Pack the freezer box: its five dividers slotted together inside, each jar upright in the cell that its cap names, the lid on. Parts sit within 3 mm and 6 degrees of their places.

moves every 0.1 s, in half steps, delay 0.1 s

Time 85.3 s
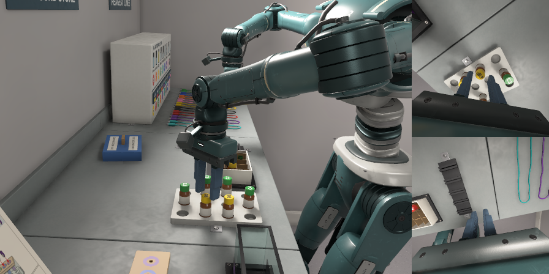C519 R522575552500600500502500600014e564504613 L505593426501600500430500571033e545514367

hold
hold
L500500500500500500466
hold
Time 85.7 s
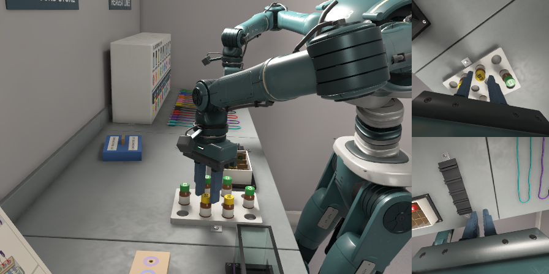C519 R522575552500600500502500600014e564504613 L505594426500600499430501571033e545514368

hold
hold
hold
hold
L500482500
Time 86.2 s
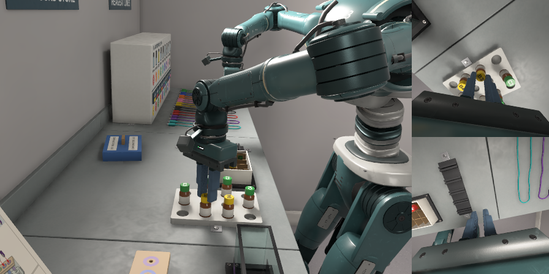C519 R522575552500600500502500600014e564504613 L505594426500600499430501571019e545514368

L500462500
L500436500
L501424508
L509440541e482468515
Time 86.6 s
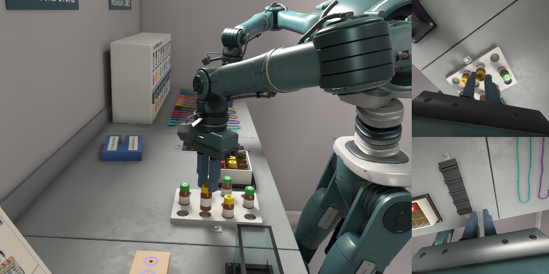C519 R522575552500600500502500600014e564504613 L505586426500600500430500571020e546511367

L518466575
L522486592
L524498598
L526504597502498499500
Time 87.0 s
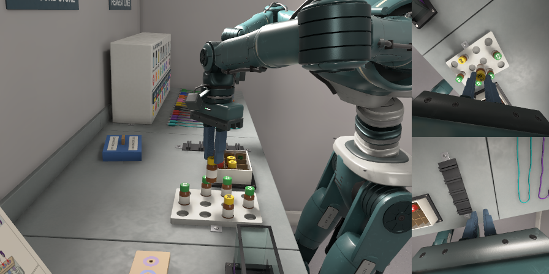C519 R522575552500600500502500600014e563504613 L508577439500600499430501571019e539507373

L526504597
L524502598e449498579
L524502598
L524502598
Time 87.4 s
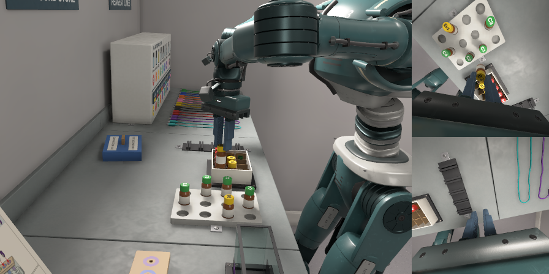C519 R522575552500600500502500600014e564504613 L514578464500600499429501571019e524507394

L524502596
L523502588
L520502576
L514502553
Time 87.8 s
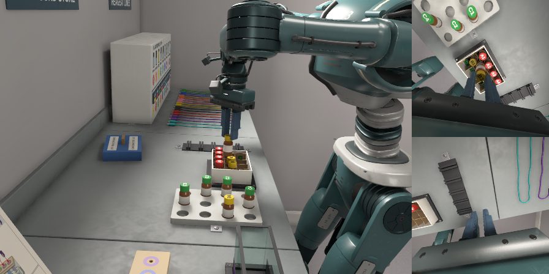C519 R522575552500600500502500600014e564504613 L519578482501600499429501571019e519508408

L508500531
L503500514503500501500
L500500504
hold
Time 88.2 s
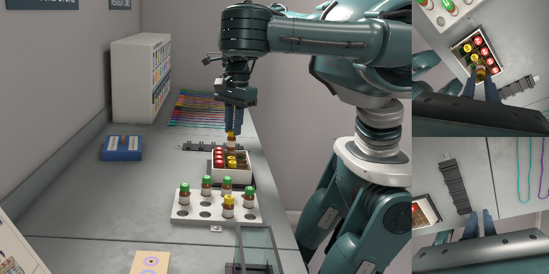C519 R522575552500600500502500600014e564504613 L521579490500600501429500571019e517509416

L500500500
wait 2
L500514500
L502530499
L502542499
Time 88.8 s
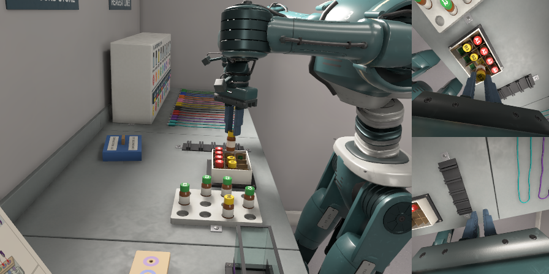C519 R522575552500600500502500600014e564504613 L521581490500600501429500571019e517511416

L501546497
L502546499
L500544500
L500534500
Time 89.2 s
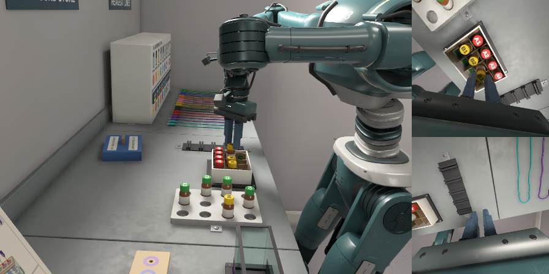C519 R522575552500600500502500600014e564504613 L522591490500600501429500571019e517517417

L500522500
L500512500
hold
hold
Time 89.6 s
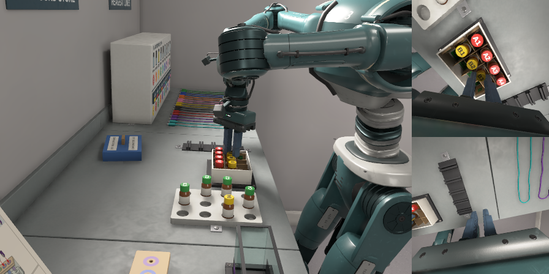C519 R522575552500600500502500600014e564504613 L521595490500600501429500571019e518518418

L500500500
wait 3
L500500500500500500510
hold
hold
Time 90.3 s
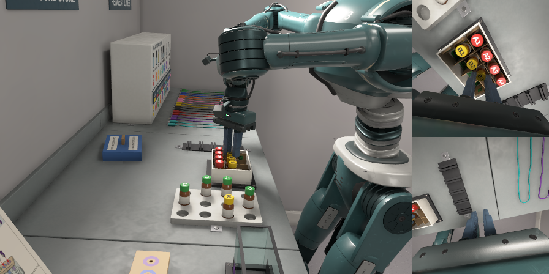C519 R522575552500600500502500600014e564504613 L521595490500600501429500571029e517518418

hold
L500494500
L500478500
L499466485500498500504
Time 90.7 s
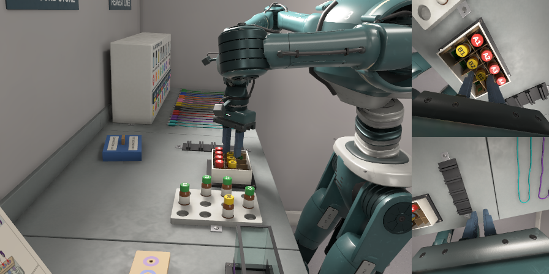C519 R522575552500600500502500600014e564504613 L522593490500600501429500571029e517518418

L497468454
L495478425
L493490409
L492498400
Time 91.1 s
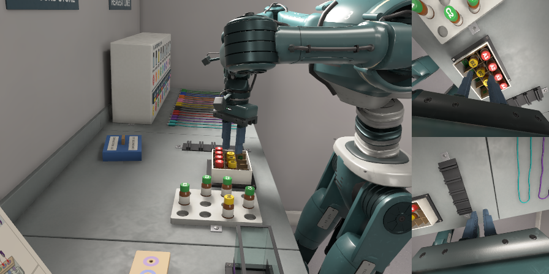C519 R522575552500600500502500600014e564504613 L521587478500600501429499570033e519514408

L494500400497502499500
L494500400
L494498400
L494500400e562490416
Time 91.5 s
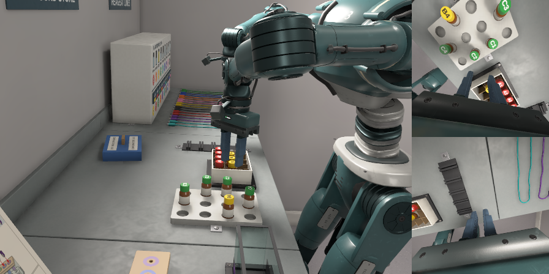C519 R522575552500600500502500600014e564504613 L519587456500600500429500571033e528512387

L493500398e567486423
L493500402
L494500412
L496504429
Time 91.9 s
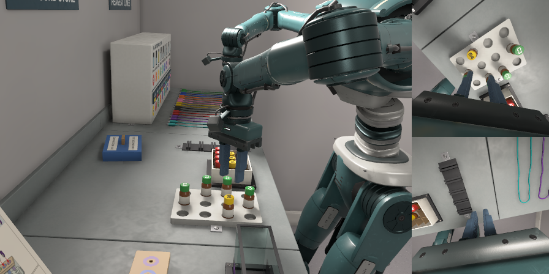C519 R522575552500600500502500600014e564504613 L518587434500600500429500571033e543510369

L497506454
L498508477
L499506492
hold
